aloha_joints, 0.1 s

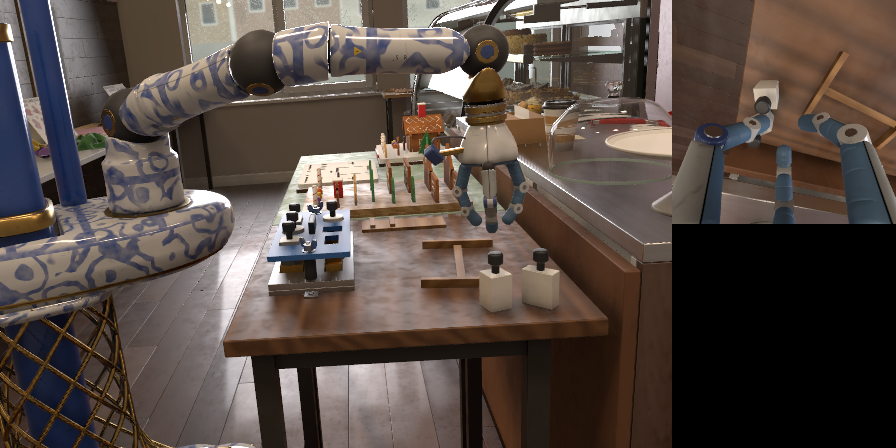R joints -112 -73 -116 44 -60 83 -78, 490 -482 136, 4 -3 -100, 65 76 1, 37, tips 0 -26 146, 23 13 146, -23 13 146. Torso joints 549. Base. Camera -132 -1203 411, 42 86 -27, 89 -46 -7
[-1.953, -1.270, -2.021, 0.771, -1.043, 1.446, -1.368, 0.26, 0.000, -0.026, 0.146, 0.023, 0.013, 0.146, -0.023, 0.013, 0.146, 0.549, 0.000, 0.000, 0.000]

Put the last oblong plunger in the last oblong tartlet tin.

[-1.986, -1.305, -2.035, 0.698, -1.062, 1.440, -1.401, 0.26, 0.000, -0.026, 0.146, 0.022, 0.013, 0.146, -0.023, 0.013, 0.146, 0.550, 0.000, 0.000, 0.000]
